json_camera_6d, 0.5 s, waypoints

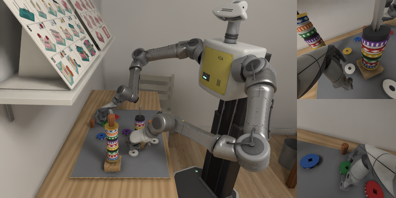R -269 156 1242, -6 99 10, -99 -7 15, 31, tips 14 17 123, 17 83 124, 7 47 80, -11 43 71. L -52 231 995, -1 70 72, 100 -2 2, 39, tips 13 -13 128, 16 -89 129, 7 -47 80, -11 -43 71. Base. Camera 1569, 5 -90 -44
{"right": {"position": [-0.269, 0.156, 1.242], "rotation": [-0.156, 0.090, -0.984, -0.986, -0.074, 0.149], "gripper": 0.031, "thumb": [0.014, 0.017, 0.123], "index": [0.017, 0.083, 0.124], "middle": [0.007, 0.047, 0.080], "ring": [-0.011, 0.043, 0.071]}, "left": {"position": [-0.052, 0.231, 0.995], "rotation": [-0.028, -0.717, 0.697, 1.000, -0.016, 0.024], "gripper": 0.039, "thumb": [0.013, -0.013, 0.128], "index": [0.016, -0.089, 0.129], "middle": [0.007, -0.047, 0.080], "ring": [-0.011, -0.043, 0.071]}, "base": [0.000, 0.000, 0.000]}

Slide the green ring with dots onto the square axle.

{"right": {"position": [-0.269, 0.155, 1.242], "rotation": [-0.156, 0.090, -0.984, -0.986, -0.075, 0.150], "gripper": 0.015, "thumb": [0.015, 0.029, 0.122], "index": [0.018, 0.070, 0.121], "middle": [0.007, 0.047, 0.075], "ring": [-0.011, 0.043, 0.066]}, "left": {"position": [-0.075, 0.243, 1.018], "rotation": [0.071, -0.713, 0.698, 0.997, 0.039, -0.063], "gripper": 0.039, "thumb": [0.013, -0.013, 0.128], "index": [0.016, -0.089, 0.129], "middle": [0.007, -0.047, 0.080], "ring": [-0.011, -0.043, 0.071]}, "base": [0.000, 0.000, 0.000]}
